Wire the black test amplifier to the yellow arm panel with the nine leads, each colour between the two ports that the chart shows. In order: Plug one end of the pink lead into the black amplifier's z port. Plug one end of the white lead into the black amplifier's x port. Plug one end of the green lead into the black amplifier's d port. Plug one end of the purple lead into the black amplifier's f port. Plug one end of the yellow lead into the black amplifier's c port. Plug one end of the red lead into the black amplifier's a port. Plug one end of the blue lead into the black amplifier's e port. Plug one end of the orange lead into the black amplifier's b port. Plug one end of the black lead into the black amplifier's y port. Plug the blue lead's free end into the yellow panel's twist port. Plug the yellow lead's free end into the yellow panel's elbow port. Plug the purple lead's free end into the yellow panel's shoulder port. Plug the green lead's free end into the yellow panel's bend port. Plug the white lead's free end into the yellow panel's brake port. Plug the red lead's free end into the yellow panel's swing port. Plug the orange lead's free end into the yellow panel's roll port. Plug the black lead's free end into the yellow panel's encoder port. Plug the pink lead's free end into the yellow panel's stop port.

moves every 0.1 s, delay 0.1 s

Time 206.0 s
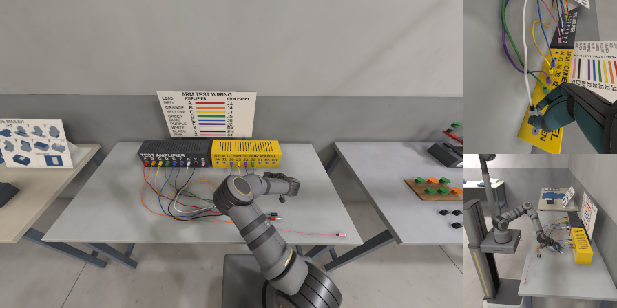C544 R557669384533572561412501547002t513527604i514547606m505537553e510594311

R501496528500471500500e536519525
R501497528499472500500e535521522
R501499528499474501500
R502507527499479501500
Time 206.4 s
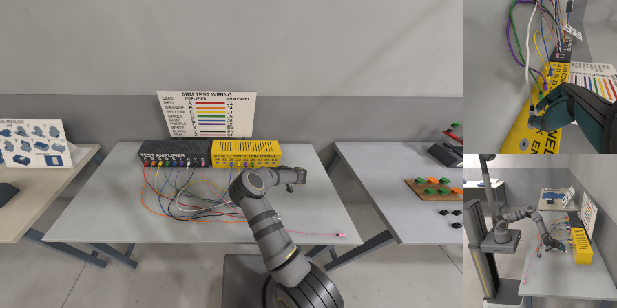C544 R557668393514572568402501519002t513527604i514547606m505537553e520600318

R502515527500484501500t502511496i501490496m500501499
R501517525
R500514523
R500508516
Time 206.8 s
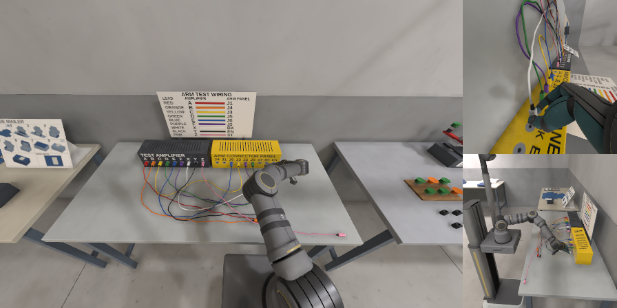C544 R556671401502573569400500503003t514528604i513547606m505538552e529606322

hold
hold
hold
hold
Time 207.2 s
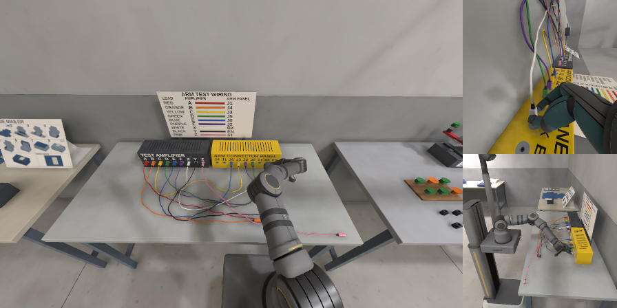C544 R556673404501572569400500502002t514528604i513547606m505538552e531607322

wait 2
R501500501499497500500t500510497i502489496
R501500501498495500500
R502500502498493500500
R502500501497493500500
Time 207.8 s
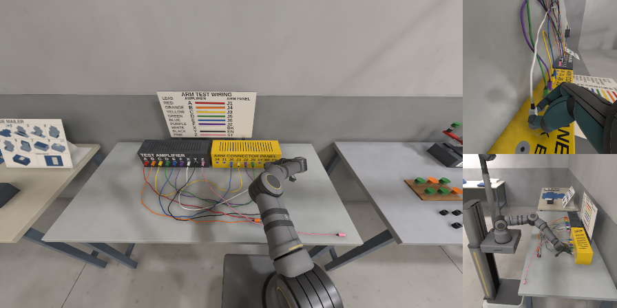C544 R556673404499573568400500499003t514528604i513547606m505538552e533608323

R502499501497493500500
R502500501497493500500
R501500502498493500500
R501500503498494500500
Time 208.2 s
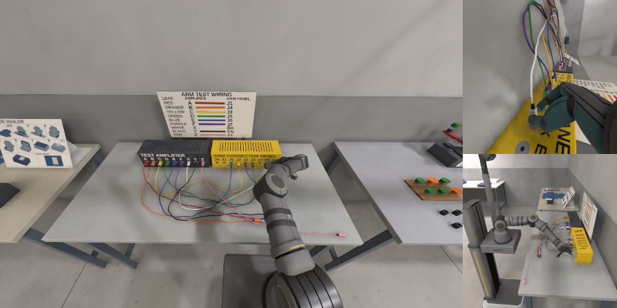C544 R557673404494575566400500491003t514528604i514547606m505538552e537610323

R501500505
R501499507499497500500
hold
hold
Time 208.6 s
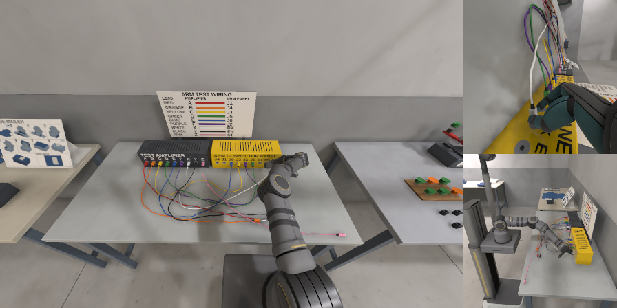C544 R557673406492576564401500487002t514528604i514547606m505538552e540611324

Rt499510497i502488496
hold
hold
hold
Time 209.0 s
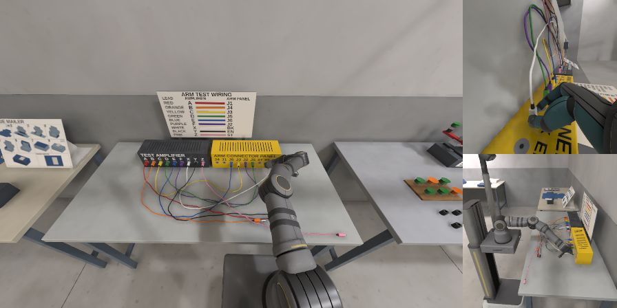C544 R557673406491576564401500487002t514528604i514547606m505538552e540611324

R500500502501502500500t500516494i503482492m500500501
R500500503501504500500t501524489i505474486
R499500504t501525489i505473486
R500500504501503500500
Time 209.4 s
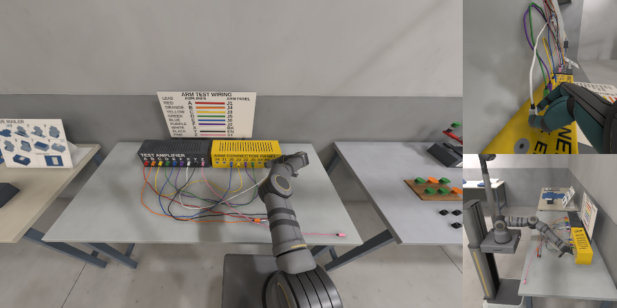C544 R557673406493576565401500489001t514529604i514547606m505538553e539611324

R500500505
R501500506501500500500
R501500507501499500500
R501500507501498500500
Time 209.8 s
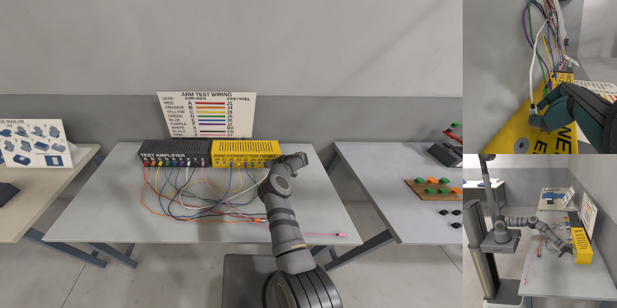C544 R557673407494576565400500490001t514529604i514547606m505538553e540611324

R501501508
R501501510
R501501510
R501500510
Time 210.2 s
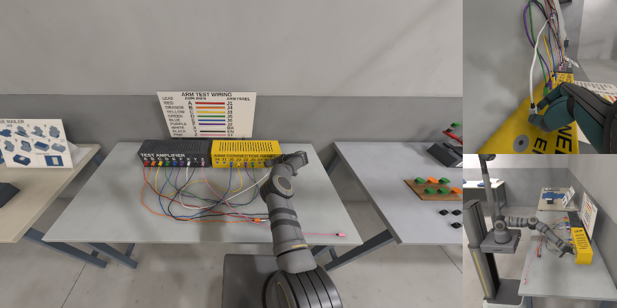C544 R557673409492575565401500488001t515530603i514547606m505538553e542612324

hold
hold
Rt497522490i505472484m500500499
hold
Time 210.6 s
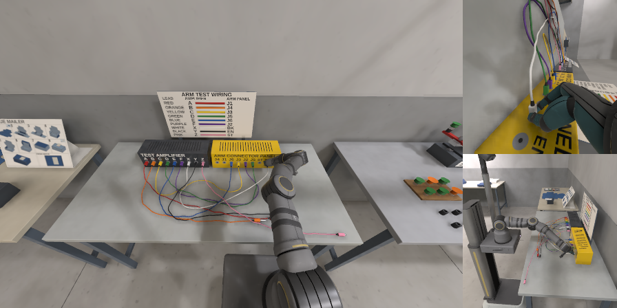C544 R557673410492576565401500488000t516530603i514548606m505538552e543612324

hold
R500501504500501500500t498511496i502485494
R500500502500502500500t500499500i500501500m500500501
R500498499500503500500i500501500
R499494494500503500500t500498500i500501500
R499484482501504500500t500498500i500501500
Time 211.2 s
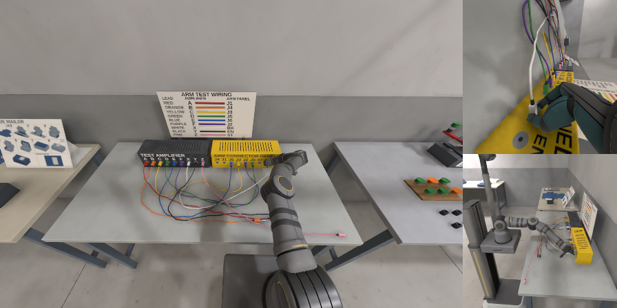C544 R557673409494576565400500491004t516528603i514551606m505538553e541611324

R498476471501506500500t500497500i500502500
R496477463501512500500t498491501i499510499m500500502e450469489
R494484459501518500500t497493501i499508499m500499505e445471484
R493492457501523500500t497496500i499505499m500499503
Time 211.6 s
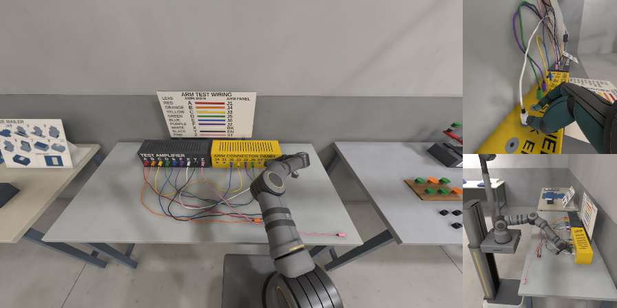C544 R556667400500575567400500500014t515521604i513557606m505538555e529603321

R493497457501526500500t498499500m500499506
R493500457500528500500
R493501457500528500500m500500504
R493502458500528500500e457479467
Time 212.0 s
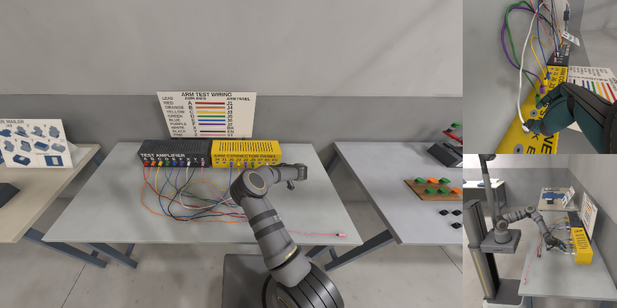C544 R554666388518574565404500527015t513520604i513558605m505537561e514595314

R493502458500528500500m500500501e459481464
R493502458500528499500
R494502459501528499500
R494503459501528499500
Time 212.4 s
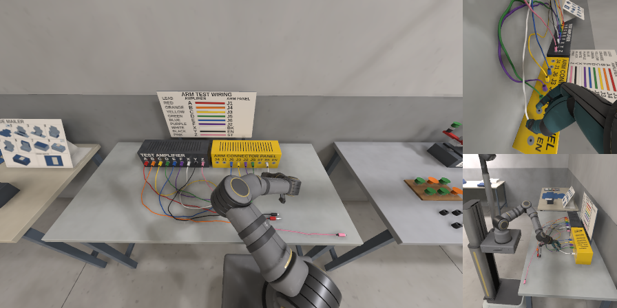C544 R553666376536573558415500553015t513520604i513558605m506536562e502589303

R494504459501528499500
R494505459500528499500e471489454
R494505459500528499500e472492451
R494506460500528499500e474496450
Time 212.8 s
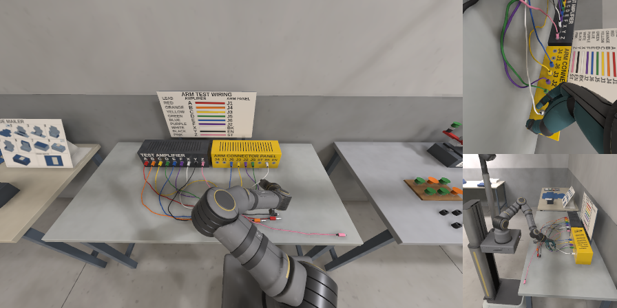C544 R551667363552572546434500575015t513520604i513558605m506536562e493585290

R495507460500528499500
R495508460500528499500
R495509460500528499500
R495510460500528499500
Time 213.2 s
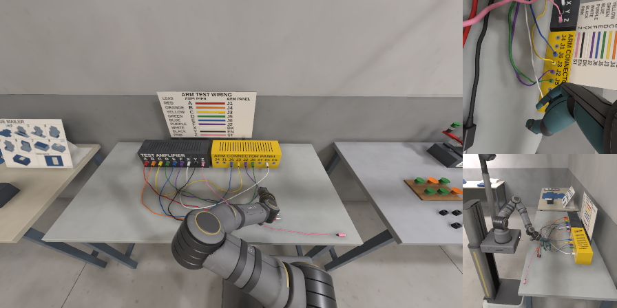C544 R550670351563572530458500591015t513520604i513558605m506536562e487586275

R495511461500528499500
R495512462500527499500
R495512465500525499500
R496511470500521499500
